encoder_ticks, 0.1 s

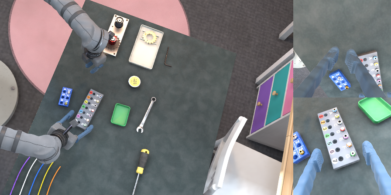R joints 55 11 -40 33 108 -77 -59, 719 -72 44, 18 72 -67, 97 -24 0, 81. L joints 61 10 -46 55 87 -124 -46, 669 143 99, 0 0 -100, 88 -47 0, 15. Camera 875 -466 1576, 3 37 -93, 91 37 18
2677,2175,1593,2423,3280,1168,1382,81,2737,2163,1525,2670,3040,640,1524,15

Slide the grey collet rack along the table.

2690,2148,1604,2345,3281,1178,1323,81,2737,2163,1525,2670,3040,640,1525,15
